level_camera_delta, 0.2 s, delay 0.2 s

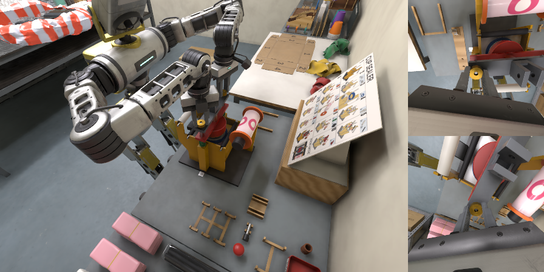R -32 457 476, 0 100 0, 97 0 23, 27. L 54 457 645, 1 100 0, -70 0 -71, 27. Base. Camera 749, -3 74 67, 100 5 0

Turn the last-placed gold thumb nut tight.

R500500499499611500494 L499500500501611500494 B500500500
